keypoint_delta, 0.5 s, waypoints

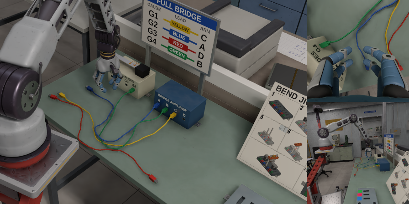R -122 1054 1348, 0 100 0, -88 0 -48, 27, tips 18 -21 147, 18 22 147, -18 21 147, -18 -21 147. Base. Camera 1141, 4 64 77, 100 -6 0

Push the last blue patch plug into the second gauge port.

R432529553489500509512500493t500500500i500500499m500500500r500499500 B500500500
